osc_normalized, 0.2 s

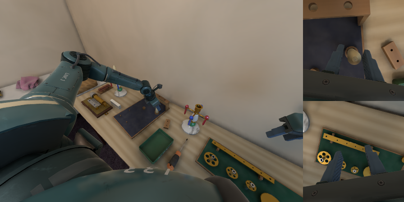R 504 -239 240, 24 9 -97, 34 -94 0, 44. L 543 278 72, 36 -20 -91, -51 -86 -2, 37. Base. Head 32 42. Camera 100 45 576, 63 40 -67, 54 -84 0

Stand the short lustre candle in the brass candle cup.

[0.000, 0.000, 0.000, 0.000, 0.000, 0.000, 0.21, 0.000, 0.000, 0.000, 0.000, 0.000, 0.000, 1.00, 0.000, 0.000, 0.000, 0.000, 0.000]
